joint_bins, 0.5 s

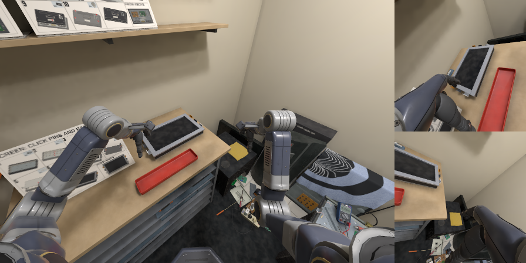R joints 14 39 -7 102 9 -104 -2, 537 -248 207, 0 0 -100, 100 0 0, 96, tips 15 -12 123, 21 106 124, 4 106 125, -13 107 122, -28 104 102. L joints 49 62 -59 111 44 -98 37, 501 210 244, 0 0 -100, -100 0 0, 96, tips 15 12 123, 23 -106 124, 6 -106 125, -10 -40 66, -21 -39 60. Torso joints 643. Base. Camera 115 -6 664, 73 -2 -68, -3 -100 0

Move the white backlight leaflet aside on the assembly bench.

130 127 129 131 130 127 126 255 128 128 128 128 128 128 128 128 128 128 128 128 128 128 128 126 129 128 131 127 125 131 255 128 128 128 128 128 128 128 128 128 128 128 128 128 128 128 128 176 184 128
